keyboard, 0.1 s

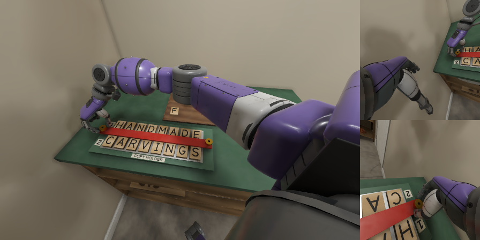R -329 392 323, 0 100 -1, -84 -1 -54, 29, tips 14 24 124, 23 68 125, 6 69 125, -10 40 66. L -397 199 48, 0 100 0, 64 0 -77, 96, tips 15 12 123, 21 -106 124, 4 -106 125, -13 -107 122. Base. Head -40 47. Camera 447, 0 73 68, 100 0 0

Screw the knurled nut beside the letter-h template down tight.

R> e1 x4 thumb 1 3 0 index 0 -3 0 middle 0 -4 0
